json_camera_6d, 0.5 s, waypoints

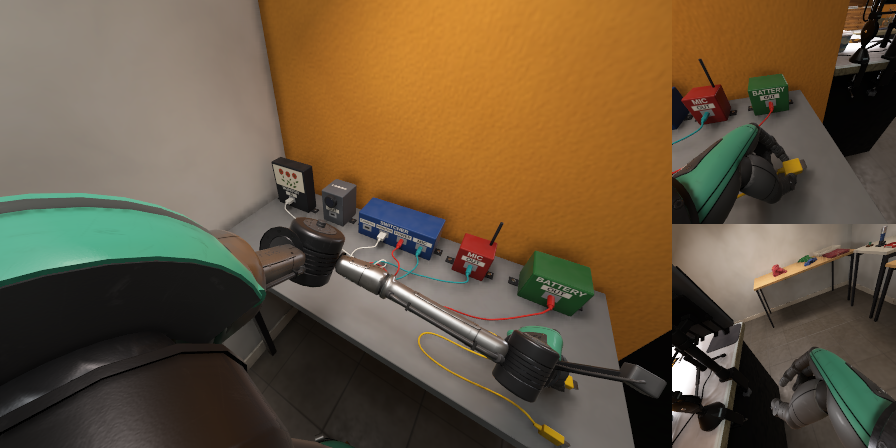R 707 180 236, 64 17 75, 50 65 -58, 10, tips 15 29 124, 15 65 125, 7 44 74, -10 40 66, -21 39 60. L 397 271 442, 50 79 34, -46 58 -67, 7, tips 16 -31 124, 16 -63 125, 7 -44 64, -10 -41 57, -21 -40 52. Base. Head 43 38. Camera 553, -3 -77 -64
{"right": {"position": [0.707, 0.180, 0.236], "rotation": [0.579, -0.745, -0.332, 0.500, 0.646, -0.577], "gripper": 0.010, "thumb": [0.015, 0.029, 0.124], "index": [0.015, 0.065, 0.125], "middle": [0.007, 0.044, 0.074], "ring": [-0.010, 0.040, 0.066], "little": [-0.021, 0.039, 0.060]}, "left": {"position": [0.397, 0.271, 0.442], "rotation": [0.733, -0.180, -0.656, -0.459, 0.580, -0.672], "gripper": 0.007, "thumb": [0.016, -0.031, 0.124], "index": [0.016, -0.063, 0.125], "middle": [0.007, -0.044, 0.064], "ring": [-0.010, -0.041, 0.057], "little": [-0.021, -0.040, 0.052]}, "base": [0.000, 0.000, 0.000], "head": [0.756, 0.655]}

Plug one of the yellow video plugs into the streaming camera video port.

{"right": {"position": [0.707, 0.180, 0.236], "rotation": [0.579, -0.745, -0.332, 0.500, 0.646, -0.577], "gripper": 0.010, "thumb": [0.016, 0.029, 0.124], "index": [0.015, 0.064, 0.125], "middle": [0.007, 0.044, 0.074], "ring": [-0.010, 0.040, 0.066], "little": [-0.021, 0.039, 0.060]}, "left": {"position": [0.383, 0.245, 0.451], "rotation": [0.777, -0.251, -0.577, -0.340, 0.604, -0.720], "gripper": 0.000, "thumb": [0.016, -0.043, 0.121], "index": [0.017, -0.052, 0.122], "middle": [0.006, -0.045, 0.064], "ring": [-0.010, -0.043, 0.057], "little": [-0.021, -0.040, 0.052]}, "base": [0.000, 0.000, 0.000], "head": [0.755, 0.655]}
